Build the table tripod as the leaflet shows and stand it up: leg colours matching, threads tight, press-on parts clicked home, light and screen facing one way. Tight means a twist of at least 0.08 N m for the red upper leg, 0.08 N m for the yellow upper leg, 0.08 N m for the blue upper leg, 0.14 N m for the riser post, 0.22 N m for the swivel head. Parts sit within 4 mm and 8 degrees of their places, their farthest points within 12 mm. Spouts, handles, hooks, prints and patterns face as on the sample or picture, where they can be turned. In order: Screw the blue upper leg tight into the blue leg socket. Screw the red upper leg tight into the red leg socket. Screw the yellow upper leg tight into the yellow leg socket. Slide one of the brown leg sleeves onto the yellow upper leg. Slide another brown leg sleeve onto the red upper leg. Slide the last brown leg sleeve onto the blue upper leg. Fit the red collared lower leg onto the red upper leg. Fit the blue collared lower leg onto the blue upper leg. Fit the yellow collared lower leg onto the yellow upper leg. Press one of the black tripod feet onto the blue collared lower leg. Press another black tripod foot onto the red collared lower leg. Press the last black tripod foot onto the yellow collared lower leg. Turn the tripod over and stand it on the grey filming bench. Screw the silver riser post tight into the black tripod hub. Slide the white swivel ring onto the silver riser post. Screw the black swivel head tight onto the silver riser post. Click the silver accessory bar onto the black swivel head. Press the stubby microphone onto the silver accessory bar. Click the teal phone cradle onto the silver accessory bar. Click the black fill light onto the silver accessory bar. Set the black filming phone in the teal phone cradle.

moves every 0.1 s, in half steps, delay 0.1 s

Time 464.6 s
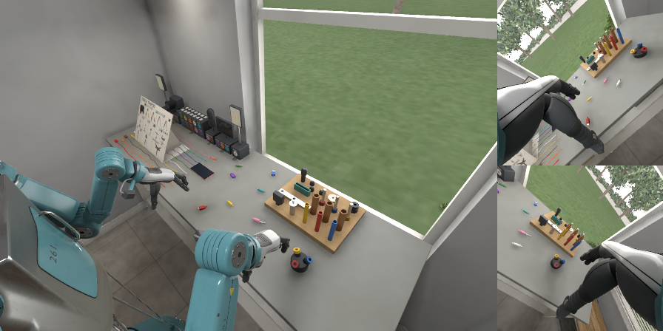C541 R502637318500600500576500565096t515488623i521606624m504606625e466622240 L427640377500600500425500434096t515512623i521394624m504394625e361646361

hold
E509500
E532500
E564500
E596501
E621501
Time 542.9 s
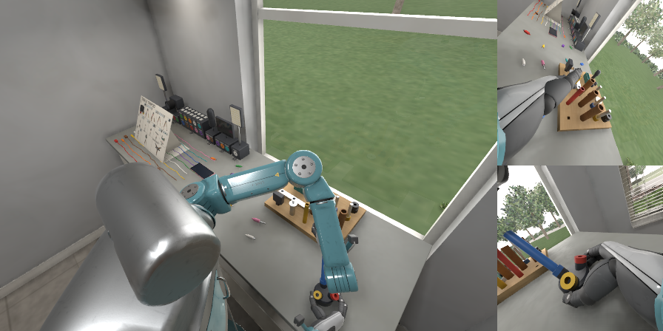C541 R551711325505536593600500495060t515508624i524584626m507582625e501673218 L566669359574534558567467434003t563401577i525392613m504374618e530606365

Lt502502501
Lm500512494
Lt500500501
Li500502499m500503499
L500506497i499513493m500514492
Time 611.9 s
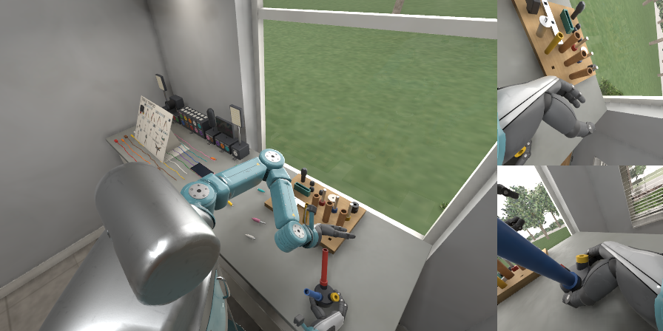C541 R551712325505536593600500495060t515508624i524583625m506584625e499675218 L568666352599508486496429429044t515483624i524423625m506424625e510636407

L471484467534540448500e487512512
L468484475524530460500
L475486483515520473500
L485492490509512487500
hold
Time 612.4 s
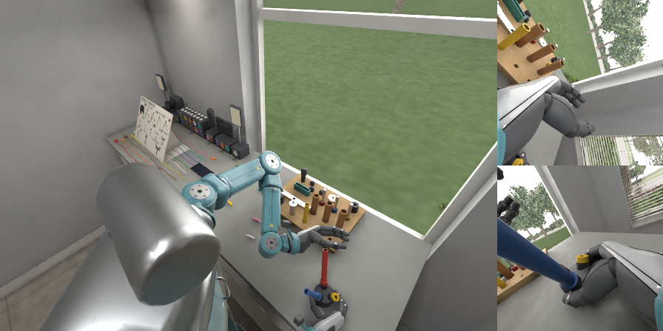C541 R551712325505536593600500495060t515508624i524583625m506584625e499675218 L562661345589481458454457423044t515483624i524423625m506424625e507640409

hold
L502500501
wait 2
Lt503499500i500497500
Lt527485499i501484500m501490502
Lt548464487i502462493m500467502
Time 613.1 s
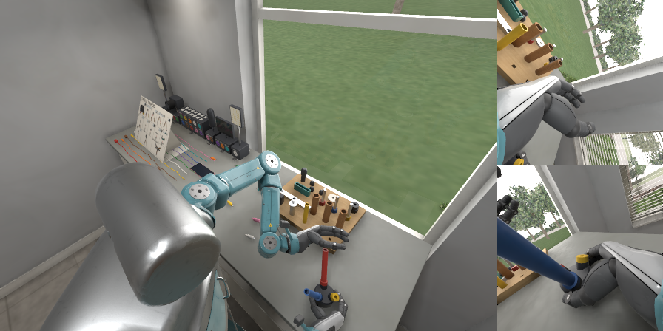C541 R551712325505536593600500495060t515508624i524583625m506584625e499675218 L561661344587480455451459423044t516483624i524423625m506424625e507640410

Lt549444470i502448481m499446493
Lt523435457i501454476m498442480
Lt494445460i501474481m498463481
Lt484468477i501487488m499483488
Lt491489492i500499499m500491492
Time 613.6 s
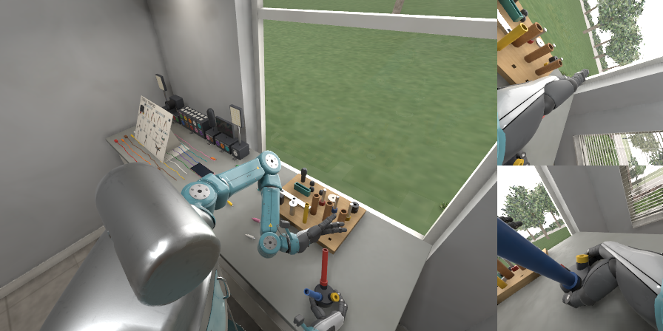C541 R551712325505536593600500495060t515508624i524583625m506584625e499675218 L561661344587480456451459423031t566404579i526361602m505355610e507640410

Lt495497499i499515510m500503501
Lt501502502i497540514m500528512
Lt501503504i497548506m500552510
Lt503504503i498539496m500554499
Lt504503501i499523491
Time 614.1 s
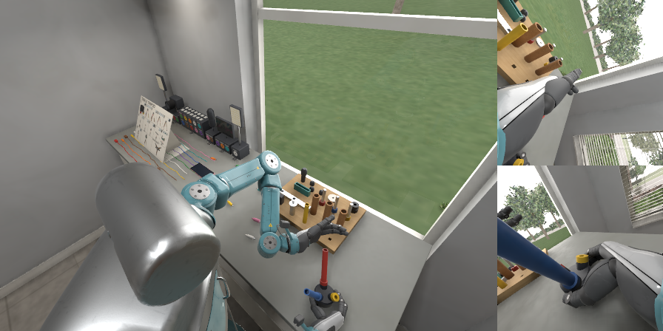C541 R551712325505536593600500495060t515508624i524583625m506584625e499675218 L561661344587480456451459423000t560400577i524397613m505381619e507640410

Lt503503500i500510494
Lt503503501m500504497
hold
L500504497i499513493m500515491
Rt500521498m500489498 L500512494
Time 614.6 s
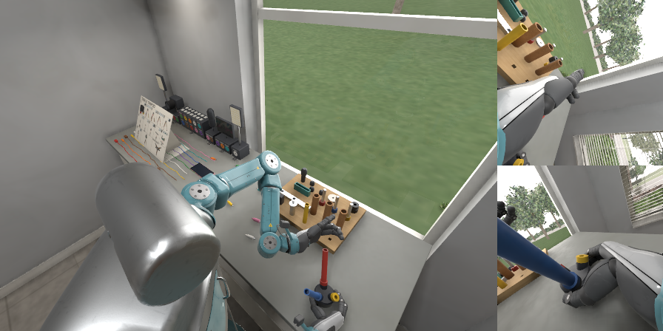C541 R551712325505536593600500495060t515508624i524583625m506584625e499675218 L561661344587480456451459423000t564404579i523420604m505417611e507640410

L500526487i499512492m500514492
L500540479i500510491m500512490
L501550474i500509491m500510490
L502554473i500508490m500509489
L505548476i500506490m500507489
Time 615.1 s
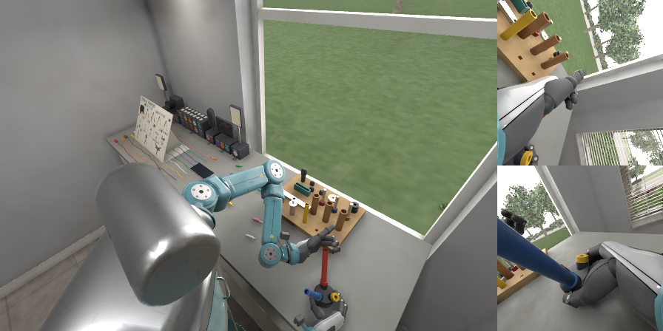C541 R551712325505536593600500495060t515508624i524583625m507584625e499675218 L561671339587480456451459423000t564404579i522440590m505439594e510645404

L510536482499500502500i500506490m501507489
L513522490i500506489m500507488
L512512495500500500500i500503496m500506488
L508506499i500499501m500505490
Lt499500500i500500499m500500499
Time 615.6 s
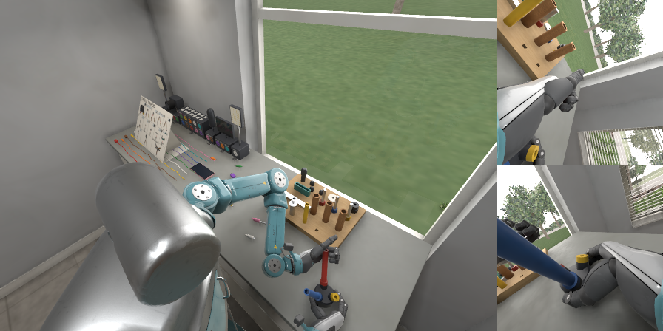C541 R551712325505536593600500495060t515508624i524583625m506584625e499675218 L564678336587479456451459423000t564404579i522448576m505450575e512651399

L503500500t498499500m500500498
Lt496498500i500501496m500500496
Lt495498500i500501495
Lt495498499i500501494m500500494
R500500500500500500500 Lt495498499i501501494m500500494
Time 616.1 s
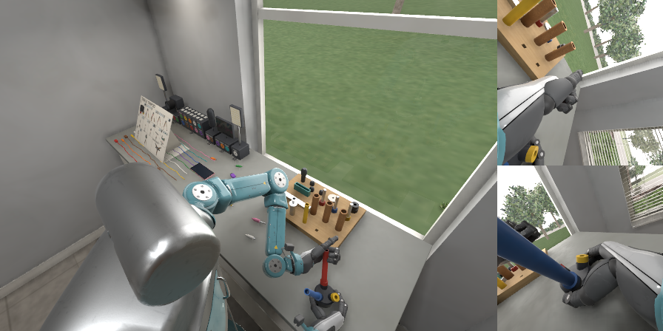C541 R551712325505536593600500495060t515508624i524583625m506584625e499675218 L564678336587480456451458423000t560402579i522448572m505451570e513651399

Lt496498499i501500494m500499493
Li501500494m500499494
Lt498499500i500499494m500498494
Li500499495m500498494
Lt499500500i500499495m500498494
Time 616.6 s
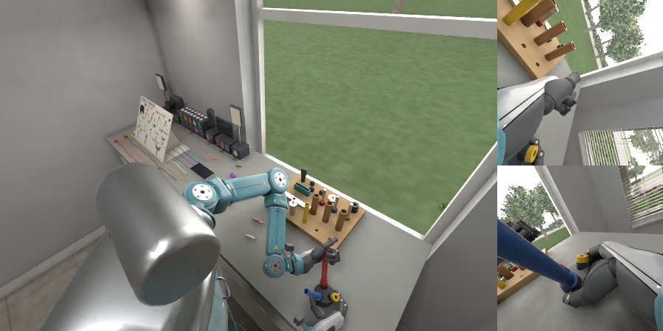C541 R551712325505536593600500494060t515508624i524583625m506584625e499675218 L565678336587479456451458423000t555400578i523449565m505451563e513651399

L500502500500500500500i500499495m500498494
Li500499495m500498494
Li500498495m500498494
Li500498495m500498494
Li500498495m500497494
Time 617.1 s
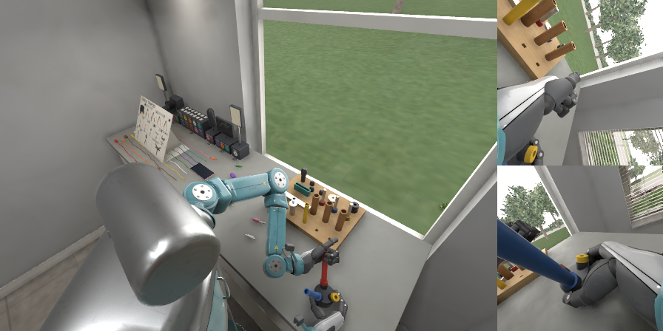C541 R551712325505536593600500494060t515508624i524583625m506584625e499675218 L565678336588479456452458423000t554400578i523451561m505453558e513651398

Li501498495
Li501498495
hold
L497500500500504497500i500498495
L494498498500510494500
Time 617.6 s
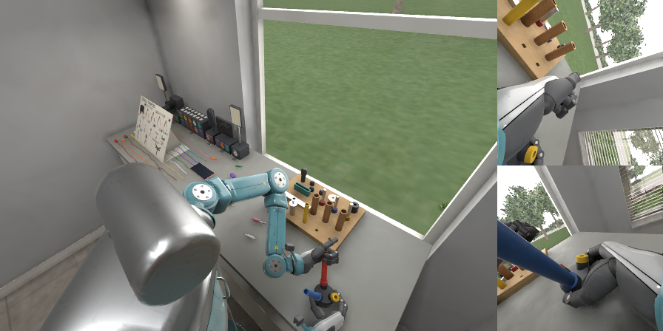C541 R551712325505536593600500495060t515508624i524583625m507584625e499675218 L565678336587479456451458423000t554400578i523453559m505454555e513651399

L493498496499516492500
L490498494500524487500e491484519
L488498492500530484500
L485498493499534483500
L484498494500536482500e470496532
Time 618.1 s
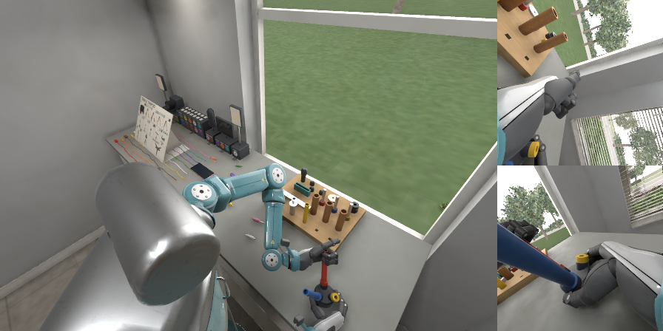C541 R551711325505536593600500494060t515508624i524583625m507584625e499675218 L562676333574471440433464435000t554400578i523453558m505454555e511648402

L483498496500536482500e468498531
L483498496500534482500e475496526
L485498495499532480500e476500522
L487500497499528483500m500496497e480502517
L490500499499522489500
